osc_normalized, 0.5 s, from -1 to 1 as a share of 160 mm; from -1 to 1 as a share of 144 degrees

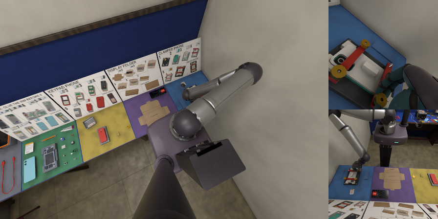R 294 -280 58, 1 -4 -100, 5 -100 4, 17, tips 15 31 124, 24 61 126, 6 64 126, -10 41 57, -22 41 52. Base. Camera -7 130 932, 33 -14 -93, -39 -92 0

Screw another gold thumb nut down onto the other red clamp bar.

[0.010, -0.012, -0.002, -0.002, -0.003, -0.398, 0.96, 0.000, 0.000, 0.000, 0.000, 0.000, 0.000, 0.000, 0.000, 0.000, -0.001, 0.007, -0.007, 0.000, 0.000, 0.000, 0.000, 0.000, 0.000]
